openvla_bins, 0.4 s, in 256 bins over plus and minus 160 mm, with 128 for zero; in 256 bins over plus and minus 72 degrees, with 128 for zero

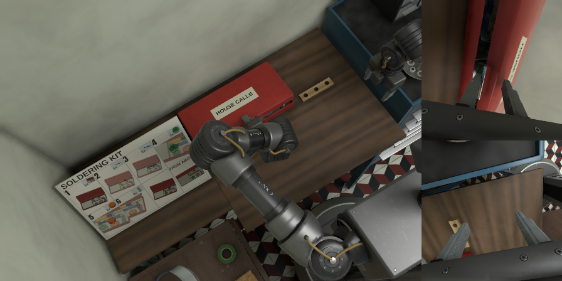R 530 -171 1348, 6 36 93, 50 80 -34, 80. L 127 -57 1431, -30 -40 87, -42 -76 -50, 37. Base. Camera 1428, -13 -33 -94

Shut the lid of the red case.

128 128 128 128 128 128 186 132 136 146 128 128 128 85 128 128 128
